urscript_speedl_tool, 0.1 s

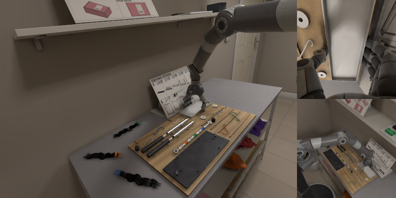R 277 552 993, 0 100 0, -66 0 75, 95, tips 0 -62 177, 30 57 178, 0 57 178, -30 57 178. Base. Camera 588, -5 42 91, 99 12 0

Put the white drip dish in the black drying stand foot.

speedl(in_tool([0.002, -0.002, -0.025, 0.00, 0.00, 0.00]), a=5)
rq_move(120)
set_thumb([0.000, 0.013, 0.000])
set_index([0.000, 0.000, 0.000])
set_middle([0.000, 0.000, 0.000])
set_ring([0.000, 0.000, 0.000])
set_base([0.000, 0.000, 0.00])
